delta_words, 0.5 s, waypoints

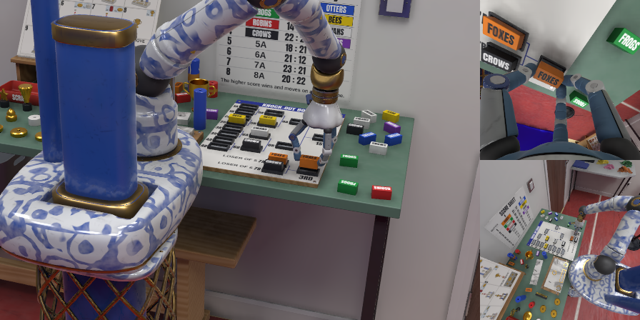R 216 711 1530, 0 100 1, 96 1 -27, 31, tips 0 -48 147, 9 8 146, -9 8 146. Base. Camera 764, 2 43 90, 100 -4 0

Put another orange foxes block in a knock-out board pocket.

R down 4 tipnear 1 ccw 1 close 15t500509499i501495499m499495499 B500500500
